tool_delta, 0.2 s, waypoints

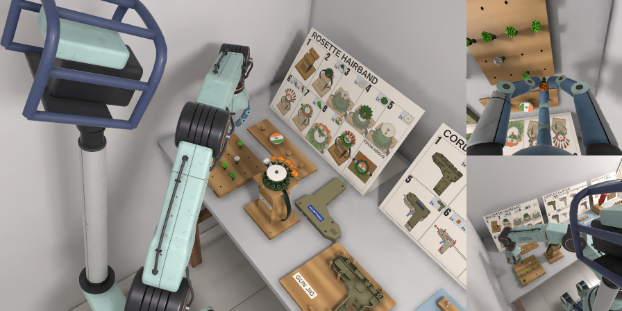R -4 1064 1024, -2 100 0, 10 0 100, 13, tips 0 -15 146, 12 7 146, -13 7 146. Base. Camera 1959, 0 76 65, 100 0 0

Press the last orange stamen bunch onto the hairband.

R456445389492520509487t500501500i498498499m503498499 B500500500
